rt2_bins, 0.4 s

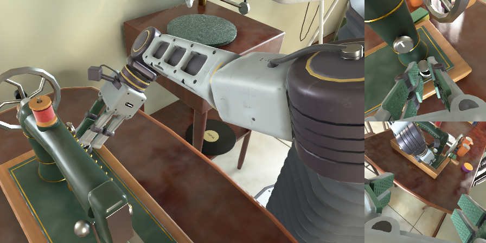R 604 -212 306, 29 68 -67, 93 -36 4, 112. L 736 80 104, 59 36 -72, 52 -85 0, 20. Camera 525 515 558, 2 -74 -68, -100 -6 3

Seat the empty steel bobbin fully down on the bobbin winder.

0 128 128 128 128 128 128 0 124 125 123 128 128 128 222
